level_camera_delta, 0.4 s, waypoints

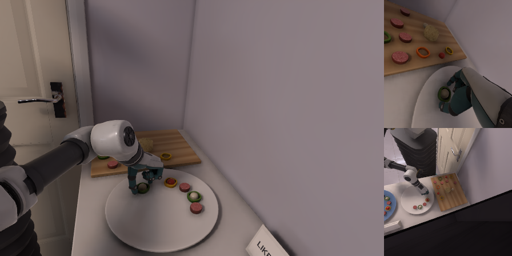R -101 409 505, 0 100 0, 54 0 84, 29, tips 15 16 124, 15 77 126, 7 43 74, -10 41 65, -22 39 59. Base. Camera 432, 4 39 92, 99 -11 0

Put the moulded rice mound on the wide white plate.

R501492501500500500501t501500500i500500500m500500499r500500501l500500500 B500500500
